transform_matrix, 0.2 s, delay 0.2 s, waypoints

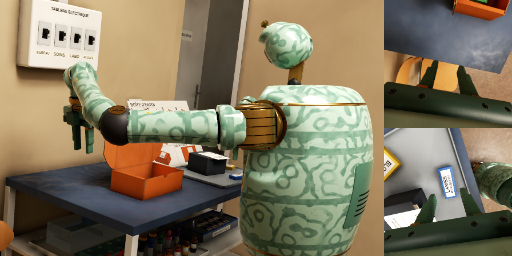R 409 -416 967, 0 0 -100, -98 21 0, 49. L 588 272 1042, 0 -16 -99, -100 1 -1, 40. Base. Camera -373 1201 1317, 53 -84 -14, -83 -55 12
right matrix: -0.209 -0.978 -0.004 0.409 -0.978 0.209 -0.004 -0.416 0.004 0.003 -1.000 0.967; gripper: 0.049
left matrix: -0.012 -1.000 0.003 0.588 -0.987 0.011 -0.163 0.272 0.163 -0.005 -0.987 1.042; gripper: 0.040
base: 0.000 0.000 0.000

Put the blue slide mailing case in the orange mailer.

right matrix: -0.209 -0.978 -0.002 0.408 -0.978 0.209 -0.006 -0.416 0.006 0.001 -1.000 0.946
left matrix: -0.011 -1.000 0.003 0.588 -0.987 0.011 -0.160 0.272 0.160 -0.005 -0.987 1.042
